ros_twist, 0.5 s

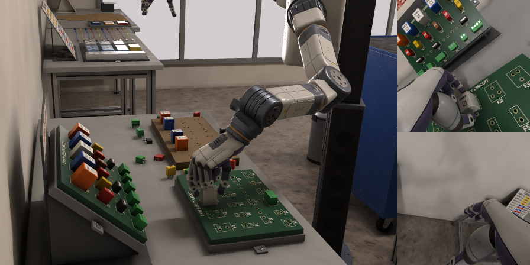R 614 -64 327, 0 0 -100, 100 0 0, 96, tips 15 -12 123, 21 106 124, 4 106 125, -13 107 122, -28 104 102. L 275 838 56, -1 0 -100, -90 -43 0, 27, tips 15 -18 124, 15 -75 125, 7 -44 69, -10 -41 60, -22 -40 54. Base. Camera 149 1815 554, 14 -93 -35, -99 -17 4

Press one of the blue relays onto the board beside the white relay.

right_twist: {linear: {x: 0.000, y: 0.000, z: 0.000}, angular: {x: 0.00, y: 0.00, z: 0.00}}
right_gripper: {position: 0.096}
right_thumb: {thumb_x: 0.000, thumb_y: 0.000, thumb_z: 0.000}
right_index: {index_x: 0.000, index_y: 0.000, index_z: 0.000}
right_middle: {middle_x: 0.000, middle_y: 0.000, middle_z: 0.000}
right_ring: {ring_x: 0.000, ring_y: 0.000, ring_z: 0.000}
right_little: {little_x: 0.000, little_y: 0.000, little_z: 0.000}
left_twist: {linear: {x: 0.022, y: -0.056, z: 0.065}, angular: {x: 0.00, y: 0.00, z: 0.00}}
left_gripper: {position: 0.026}
left_thumb: {thumb_x: 0.000, thumb_y: 0.000, thumb_z: 0.000}
left_index: {index_x: 0.000, index_y: 0.000, index_z: 0.000}
left_middle: {middle_x: 0.000, middle_y: 0.000, middle_z: 0.005}
left_ring: {ring_x: 0.001, ring_y: 0.002, ring_z: 0.005}
left_little: {little_x: 0.002, little_y: 0.003, little_z: 0.011}
cmd_vel: {linear: {x: 0.000, y: 0.000}, angular: {z: 0.000}}
